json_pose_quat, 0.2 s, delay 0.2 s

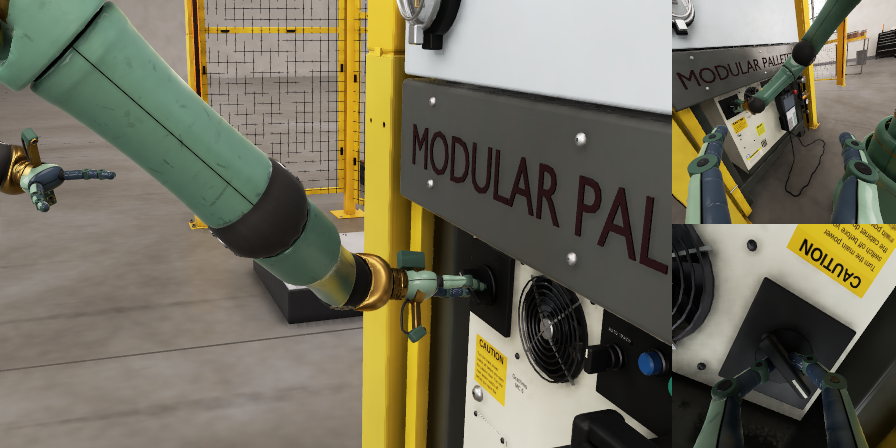R 562 -361 653, 69 -71 -15, 54 65 -54, 5, tips 0 -9 95, 0 7 96. L 378 100 764, -15 -99 -7, -96 16 -25, 83, tips 0 50 96, 0 -49 97. Camera -283 -617 962, 85 45 -25, 47 -88 0
{"right": {"position": [0.562, -0.361, 0.653], "rotation": [0.503, 0.085, 0.755, -0.412], "gripper": 0.005, "thumb": [0.000, -0.009, 0.095], "index": [0.000, 0.007, 0.096]}, "left": {"position": [0.378, 0.100, 0.764], "rotation": [0.458, 0.404, -0.609, 0.505], "gripper": 0.083, "thumb": [0.000, 0.050, 0.096], "index": [0.000, -0.049, 0.097]}}

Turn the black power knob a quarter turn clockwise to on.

{"right": {"position": [0.561, -0.361, 0.653], "rotation": [0.621, 0.362, 0.667, -0.195], "gripper": 0.000, "thumb": [0.000, 0.019, 0.073], "index": [0.000, -0.029, 0.058]}, "left": {"position": [0.377, 0.100, 0.764]}}
